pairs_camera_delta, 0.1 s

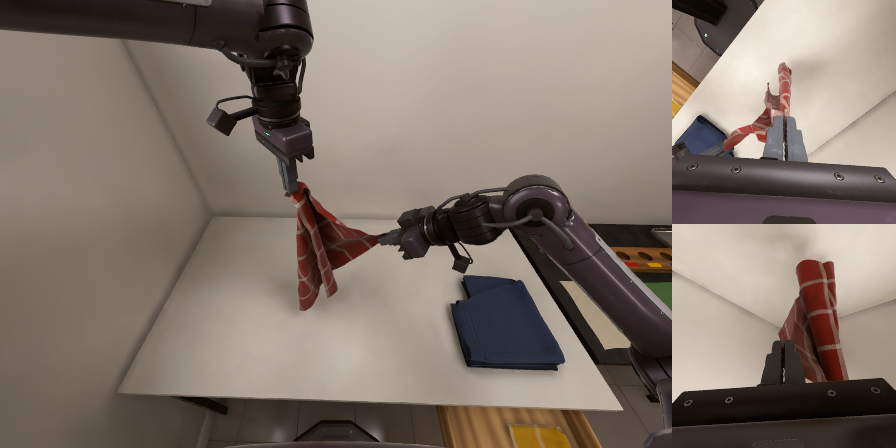R 114 35 562, -55 20 81, -58 60 -54, 2. L -87 -75 455, -1 69 72, -62 -57 54, 2. Base. Head 0 46. Camera 1646, 0 -69 -72

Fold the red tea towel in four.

R: position x=+4 y=-3 z=-11 rotation rx=-3.1 ry=-1.0 rz=-6.0 grip=+1 | L: position x=-6 y=+9 z=-1 rotation rx=-0.1 ry=+3.8 rz=+4.0 grip=+1 | base forward=+0 left=+0 turn_left=+0.0 | head pan=+0.0 tilt=+0.1
